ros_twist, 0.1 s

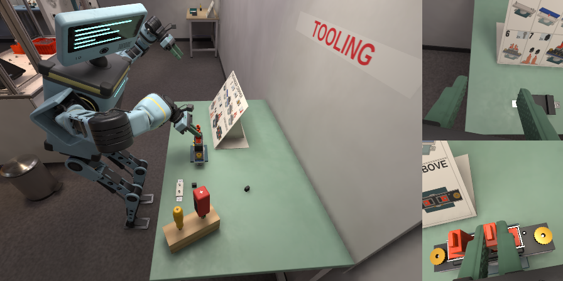R 529 -179 1005, 67 1 -74, 1 -100 0, 11. L 426 350 1186, 65 -10 -76, -15 -99 0, 58. Base. Camera 544 -894 1590, 5 75 -66, 100 -5 1

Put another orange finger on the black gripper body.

right_twist: {linear: {x: 0.005, y: -0.006, z: 0.000}, angular: {x: 0.00, y: 0.00, z: 0.00}}
right_gripper: {position: 0.026}
left_twist: {linear: {x: 0.000, y: 0.000, z: 0.000}, angular: {x: 0.00, y: 0.00, z: 0.00}}
left_gripper: {position: 0.058}
cmd_vel: {linear: {x: 0.000, y: 0.000}, angular: {z: 0.00}}
